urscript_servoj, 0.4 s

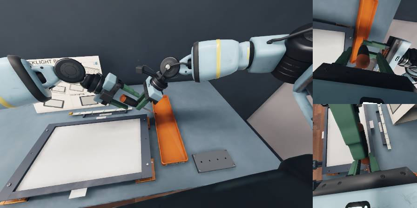R joints 135 26 -117 95 -43 39 134, 517 4 164, 1 65 -76, 100 0 1, 26. L joints 123 38 -98 99 127 -48 47, 515 34 194, 0 -73 -69, 0 -69 73, 72. Torso joints 429. Base. Head -10 45. Camera 181 -16 491, 70 -13 -70, -18 -98 0
servoj([2.3566, 0.4611, -2.0427, 1.6641, -0.7509, 0.6726, 2.3317]) # right
rq_move(196) # right
servoj([2.1554, 0.6702, -1.7183, 1.7199, 2.2093, -0.8377, 0.8195]) # left
rq_move(88) # left
set_torso([0.429])
set_base([0.000, 0.000, 0.0000])
set_head([-0.1786, 0.7801])

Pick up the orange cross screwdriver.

servoj([2.3565, 0.4595, -2.0424, 1.6618, -0.7502, 0.6749, 2.3313]) # right
rq_move(255) # right
servoj([2.1551, 0.6711, -1.7182, 1.7201, 2.2090, -0.8364, 0.8190]) # left
set_base([-0.008, -0.003, -0.0410])
